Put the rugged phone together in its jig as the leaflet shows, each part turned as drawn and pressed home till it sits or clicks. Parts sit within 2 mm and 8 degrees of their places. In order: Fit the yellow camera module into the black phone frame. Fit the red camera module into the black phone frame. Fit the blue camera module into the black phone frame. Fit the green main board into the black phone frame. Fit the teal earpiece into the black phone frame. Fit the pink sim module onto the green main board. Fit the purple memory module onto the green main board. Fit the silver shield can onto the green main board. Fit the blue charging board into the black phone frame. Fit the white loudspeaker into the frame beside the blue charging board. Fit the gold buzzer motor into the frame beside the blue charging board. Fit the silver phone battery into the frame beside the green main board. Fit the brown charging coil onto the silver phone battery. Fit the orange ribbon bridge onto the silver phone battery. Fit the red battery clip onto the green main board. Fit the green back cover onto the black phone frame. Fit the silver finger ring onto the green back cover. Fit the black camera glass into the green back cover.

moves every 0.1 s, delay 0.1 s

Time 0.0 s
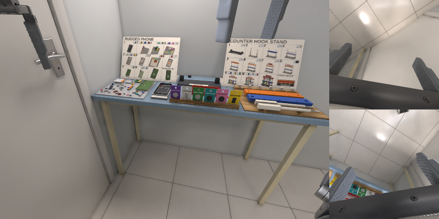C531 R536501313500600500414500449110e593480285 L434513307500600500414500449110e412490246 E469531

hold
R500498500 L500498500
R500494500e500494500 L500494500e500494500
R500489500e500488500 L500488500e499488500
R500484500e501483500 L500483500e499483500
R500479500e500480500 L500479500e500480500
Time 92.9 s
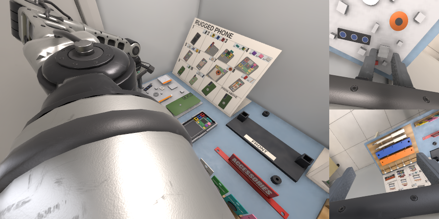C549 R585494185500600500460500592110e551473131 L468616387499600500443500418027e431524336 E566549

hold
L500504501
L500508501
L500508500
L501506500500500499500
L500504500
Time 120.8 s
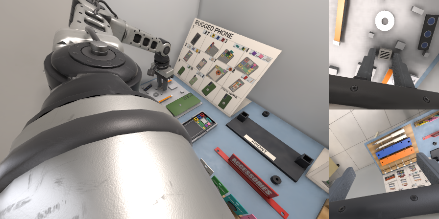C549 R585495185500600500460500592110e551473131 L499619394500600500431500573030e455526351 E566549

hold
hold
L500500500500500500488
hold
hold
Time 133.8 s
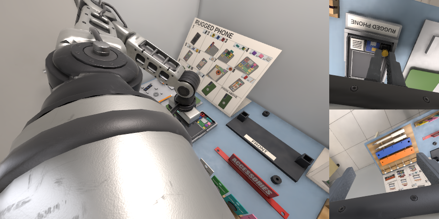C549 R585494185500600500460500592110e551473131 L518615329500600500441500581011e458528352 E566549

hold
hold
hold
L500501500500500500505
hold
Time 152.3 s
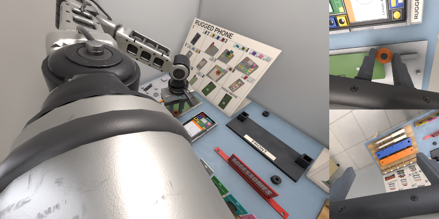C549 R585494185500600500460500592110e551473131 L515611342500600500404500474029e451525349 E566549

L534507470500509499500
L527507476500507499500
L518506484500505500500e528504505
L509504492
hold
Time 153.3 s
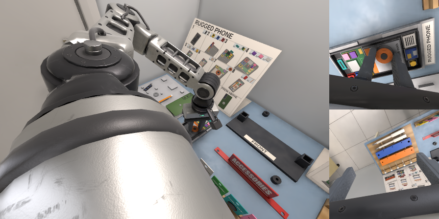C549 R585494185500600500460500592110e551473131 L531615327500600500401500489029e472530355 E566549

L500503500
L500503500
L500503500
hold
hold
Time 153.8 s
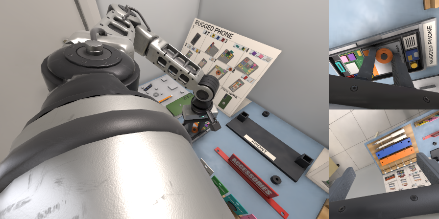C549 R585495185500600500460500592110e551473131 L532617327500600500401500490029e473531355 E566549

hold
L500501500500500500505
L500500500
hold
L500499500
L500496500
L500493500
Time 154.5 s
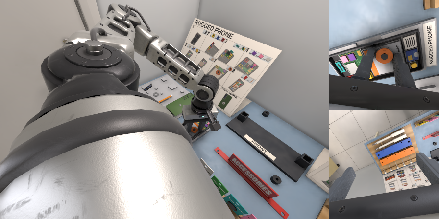C549 R585494185500600500460500592110e551473131 L531617327500600500401500490034e473531355 E566549

hold
hold
hold
L500500500500500500476
hold
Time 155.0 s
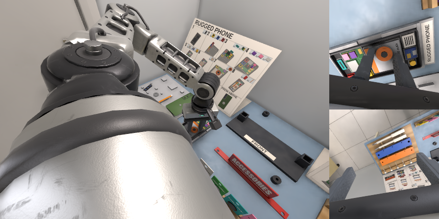C549 R585494185500600500460500592110e551473131 L531615327500600500401500490034e472530355 E566549

hold
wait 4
L500501500
L500502500
L500503500
L500503500
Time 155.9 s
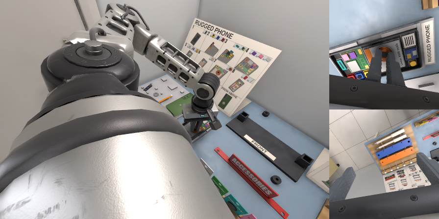C549 R585494185500600500460500592110e551473131 L531615327500600500401500490010e472530355 E566549

L500503500
L500503500
hold
L500501500
L500498500
L500495500
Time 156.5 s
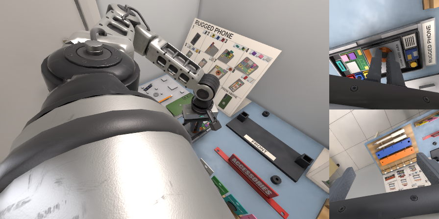C549 R585495185500600500460500592110e551473131 L531616327500600500401500490010e472531355 E566549

L500492500
L500493500
hold
hold
hold
L494497507500505500506
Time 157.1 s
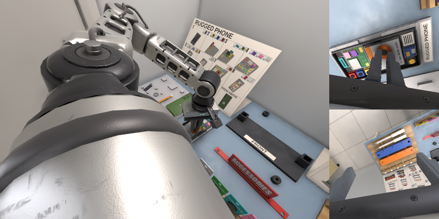C549 R585494185500600500460500592110e551473131 L531613327500600500401500490010e471530355 E566549

L487493515500512500500
L478491525500519500500
L470491534500524500500
L467494538500527500500
L466498539500528500500
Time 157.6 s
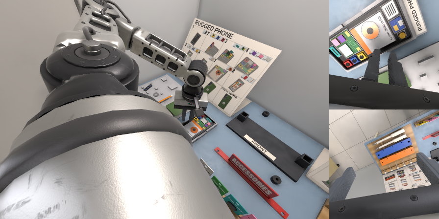C549 R585494185500600500460500592110e551473131 L522610338500600500401500517016e457527352 E566549

L466501539500528500500
L467504538500528500500
L467508538501529501500e482497490
L469512536501528501500e487499492
L476512528500522500500
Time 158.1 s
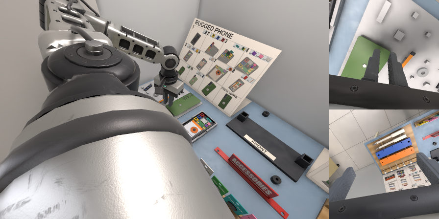C549 R585494185500600500460500592110e551473131 L504611359500600500424500565016e441523344 E566549

L484511518500515500500
L492506509
L498502502501502500500
hold
hold
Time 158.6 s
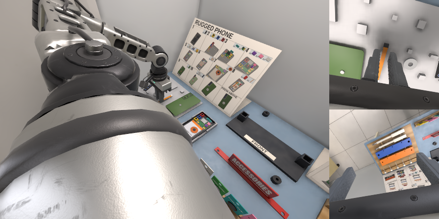C549 R585494185500600500460500592110e551473131 L496615368501600500441500581016e440522343 E566549

hold
hold
L500503500
L500506501
L500506501
L500505500
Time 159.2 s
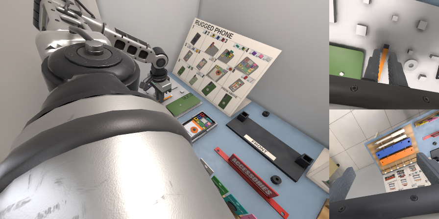C549 R585494185500600500460500592110e551473131 L496616368500600500441500581016e440522344 E566549

L500503500
L500502500
hold
hold
hold
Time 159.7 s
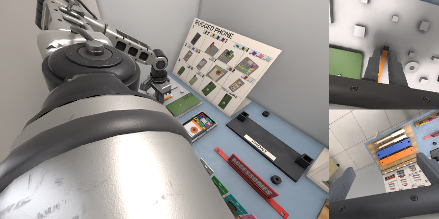C549 R585494185500600500460500592110e551473131 L496618368500600500441500581016e441523344 E566549

L500500500500500501492
hold
hold
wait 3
L500493500
L501487499
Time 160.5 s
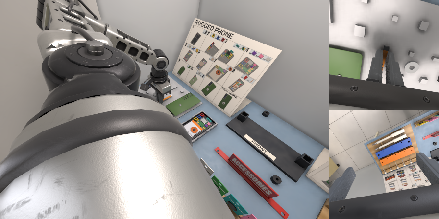C549 R585494185500600500460500592110e551473131 L496618368499600500441500581008e442523344 E566549

L505486493
L509488486
L516488476
L522489466
L525492461
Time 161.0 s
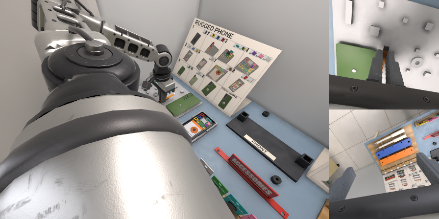C549 R585494185500600500460500592110e551473131 L500611362500600500441499581008e440522343 E566549

L526496460
L526500461
L525503461
L525507461499500499500
L524511463
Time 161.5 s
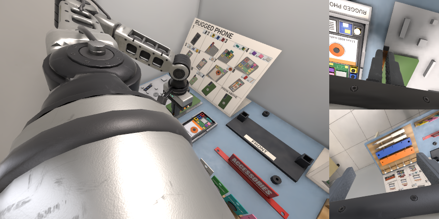C549 R585494185500600500460500592110e551473131 L514609340499600501441499581008e450524349 E566549

L518512471
L512510481
L506506491
hold
hold
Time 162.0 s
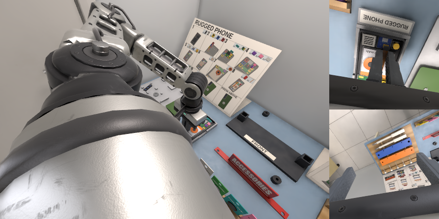C549 R585494185500600500460500592110e551473131 L523615327500600500441500581008e463529353 E566549

hold
L500502500
L500505501
L500504501500500501500
L500502500
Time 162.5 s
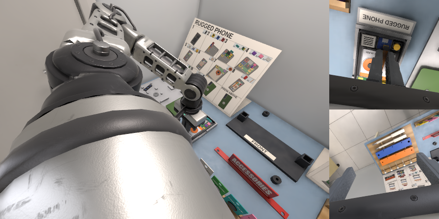C549 R585494185500600500460500592110e551473131 L523616327500600500441500581008e463530353 E566549

L500501500e504498501
hold
hold
hold
L500501500500500500504
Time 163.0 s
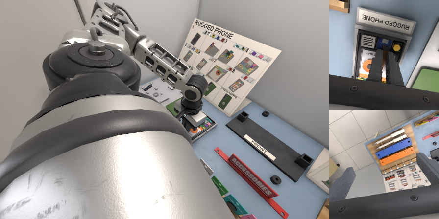C549 R585495185500600500460500592110e551473131 L523617327499600500441500581008e464529354 E566549

hold
hold
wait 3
L500498500
L500496500
L500496500
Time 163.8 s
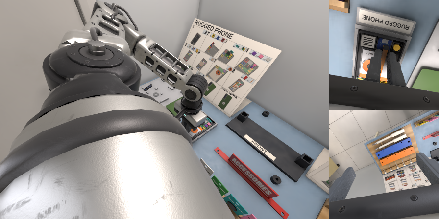C549 R585495185500600500460500592110e551473131 L523616327499600500441500581012e464529354 E566549

hold
hold
hold
L509500511500500499488
L516500520
L512500514
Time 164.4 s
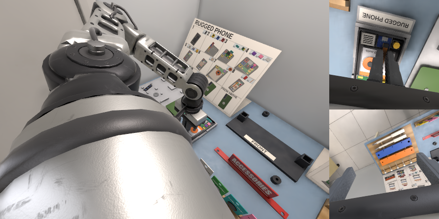C549 R585495185500600500460500592110e551473131 L524615329500600500441500581000e464529354 E566549

L504500505
L500500501
L500502500
L500503500
L500503500
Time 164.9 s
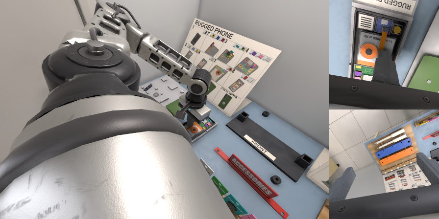C549 R585495185500600500460500592110e551473131 L527616333500600500441500581000e466530354 E566549

L500503500
hold
L500502500
hold
L500499500
L500496500
L500493500
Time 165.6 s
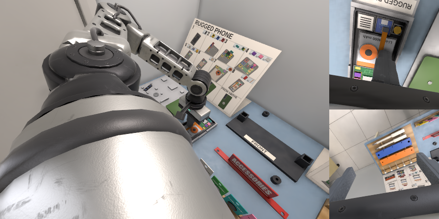C549 R585495185500600500460500592110e551473131 L527616333500600500441500581000e466530354 E566549

L500491500
L500494500
hold
hold
L493497507501494499500
